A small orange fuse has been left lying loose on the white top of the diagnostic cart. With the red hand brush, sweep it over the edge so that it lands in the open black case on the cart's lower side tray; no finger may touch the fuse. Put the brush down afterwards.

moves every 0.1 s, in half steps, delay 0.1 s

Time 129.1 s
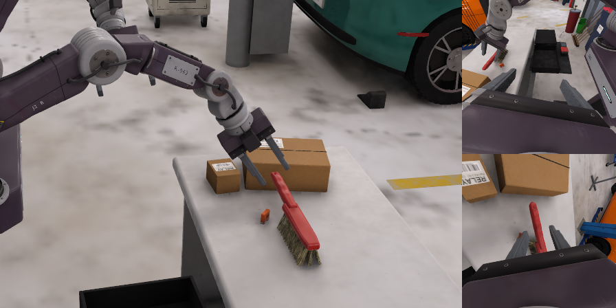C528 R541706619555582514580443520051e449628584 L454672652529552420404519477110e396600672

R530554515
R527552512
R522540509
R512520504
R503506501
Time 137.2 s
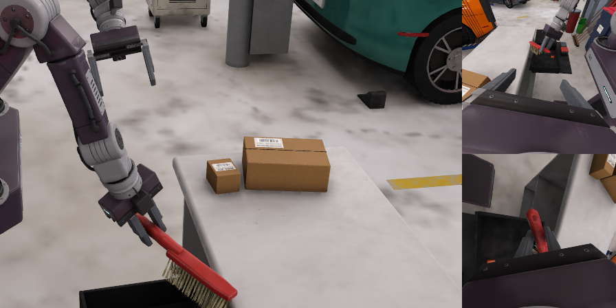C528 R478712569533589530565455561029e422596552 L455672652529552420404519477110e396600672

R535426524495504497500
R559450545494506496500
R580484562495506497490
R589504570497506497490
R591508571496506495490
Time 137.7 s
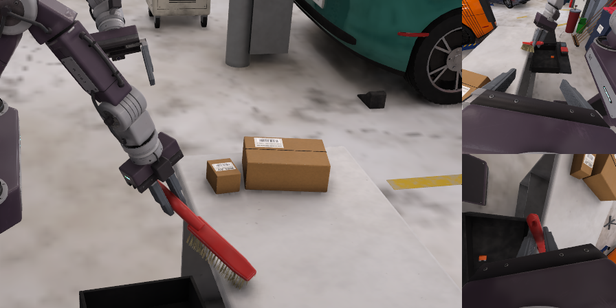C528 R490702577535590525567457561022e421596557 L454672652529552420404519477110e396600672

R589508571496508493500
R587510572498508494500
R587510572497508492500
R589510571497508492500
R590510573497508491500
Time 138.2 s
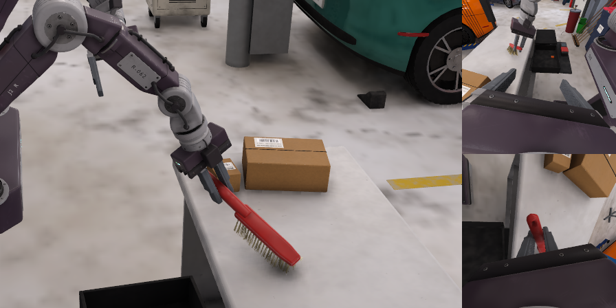C528 R516705597540590517570458558022e440610571 L454672652529552420404519477110e396600672

R589512570497510491500
R583518565497510491500
R574526558499508490500
R549538540499506492500
R527550523501502496500
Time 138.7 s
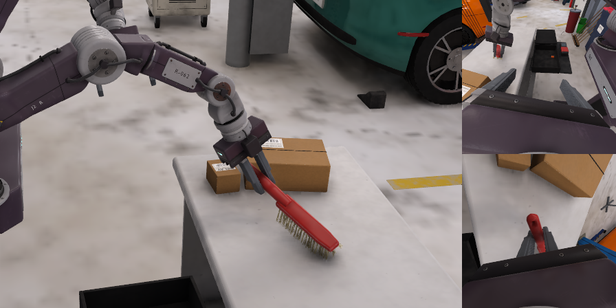C528 R537709612547588509572456554022e450627581 L454672652529552420404519477110e396600672

R509552509
R501544502
R495528497
R494516496
hold
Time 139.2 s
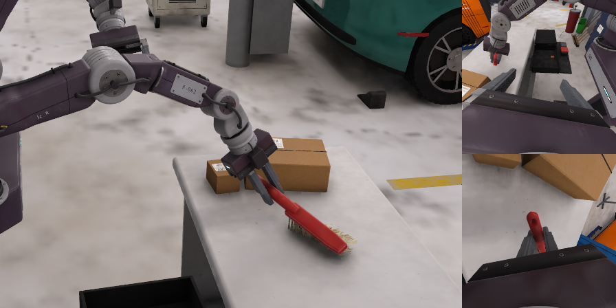C528 R541718616551586508570454554022e453637585 L454672652529552420404519477110e396600672

hold
R493490492500496506500
R489472487496488506500
R485460482489480506500
R482462477483474506500
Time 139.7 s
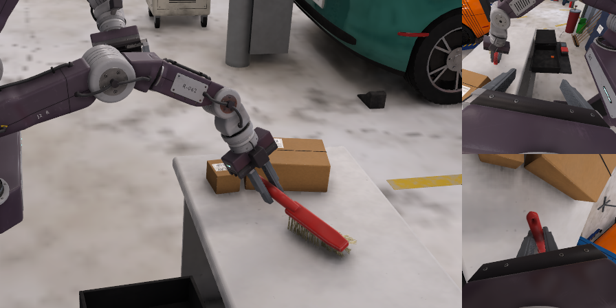C528 R540715614548587509568456559022e452633583 L455672652529552420404519477110e396600672

R481476475478470503500
R484492476478470503500
R484502478478470503500
R486502477478470503500
R484502476478470503500
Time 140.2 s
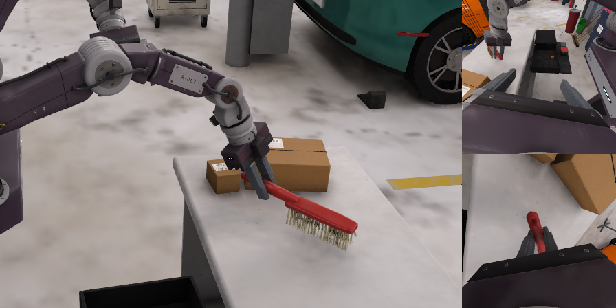C528 R537712610542590506553470580022e452631581 L454672652529552420404519477110e396600672

R484502476480470503500
R484500476480470503500
R484500476480470503500
R484502476477470501500
R486504477479472501500
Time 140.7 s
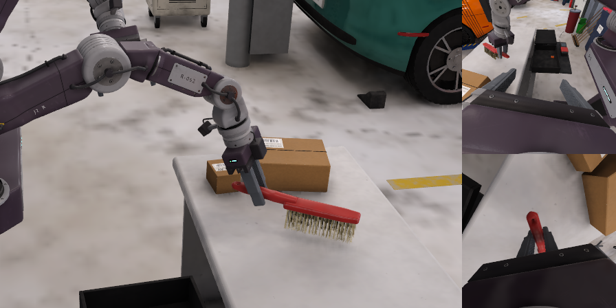C528 R533713604537593501528487595022e451629580 L454672652529552420404519477110e396600672

R488500483484478501500
R491498486488484502500
R495498491
hold
hold
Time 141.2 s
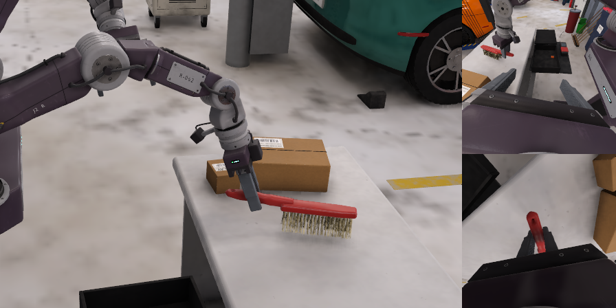C528 R530714600535594496510500599022e451628580 L454672652529552420404519477110e396600672

hold
R497506499
R497516499501498497500
R499522498
R499522498
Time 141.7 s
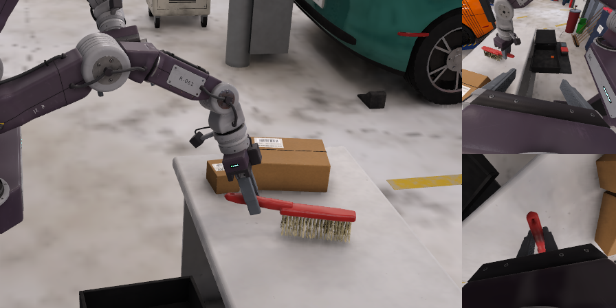C528 R530717600535593497510500600022e451629580 L454672652529552420404519477110e396600672

hold
R498502501
hold
hold
hold
R499498498500500500540
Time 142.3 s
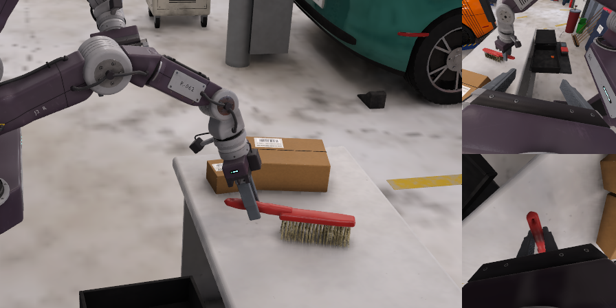C528 R530719600535593497510500600022e452630580 L454672652529552420404519477110e396600672

R499498498499500498540
R499498498499500498540
R497498499499500498520
hold
hold
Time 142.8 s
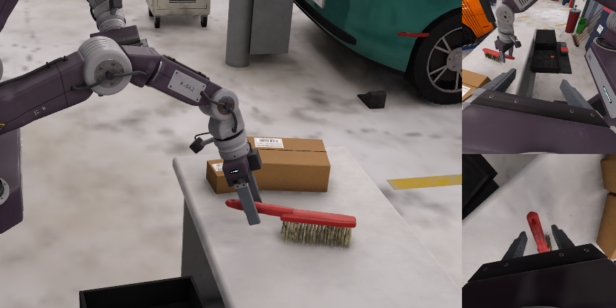C528 R530719600536593496510500600062e452630580 L454672652529552420404519477110e396600672

R497488497
R494472496
R490448495
R484424495
R475410494501500497500
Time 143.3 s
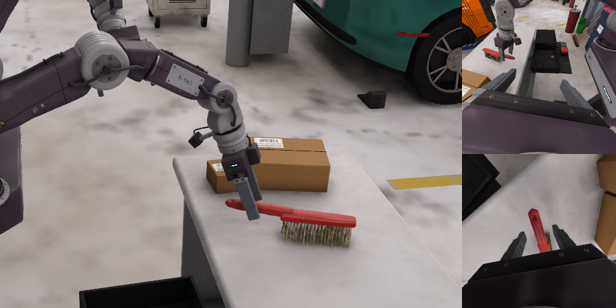C528 R530714600536593496510500600066e450626580 L454672652529552420404519477110e396600672

R467406490504500492500
R455410485506500485500
R445416480508500478500
R443430481508500478500
R454448484505500484500
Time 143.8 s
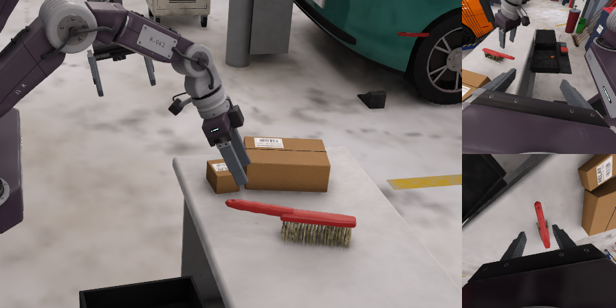C528 R520691597546589500509495599066e434606574 L454672652529552420404519477110e396600672

R472470491503500491500
hold
R497498499
hold
hold
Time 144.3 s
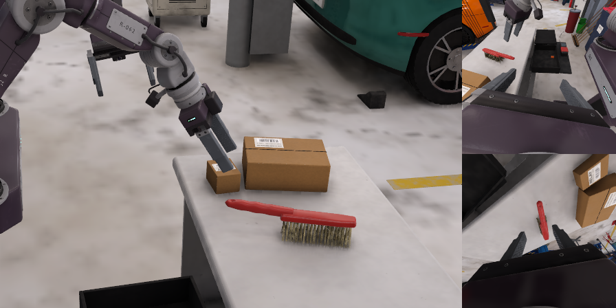C528 R514684595553585502509492599066e425599570 L455672652529552420404519477110e396600672

hold
hold
hold
R497498499
hold
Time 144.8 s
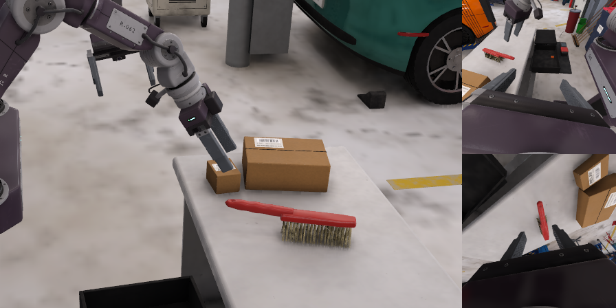C528 R514684595553585502509492599066e425599570 L454672652529552420404519477110e396600672

hold
hold
hold
hold
hold
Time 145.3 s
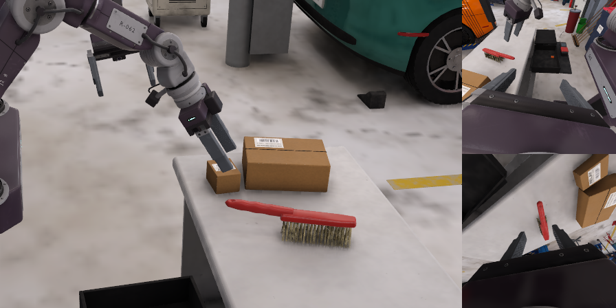C528 R514684595553585502509492599066e424599570 L454672652529552420404519477110e396600672

hold
hold
hold
hold
hold
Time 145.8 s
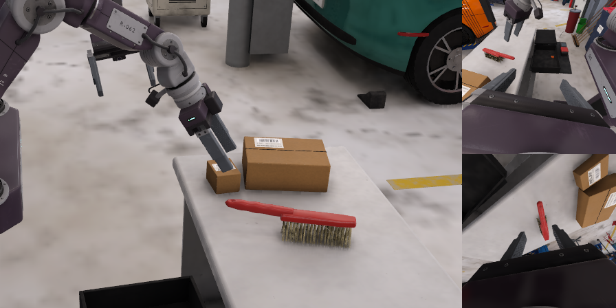C528 R514684595553585502509492599066e424599570 L454672652529552420404519477110e396600672

done
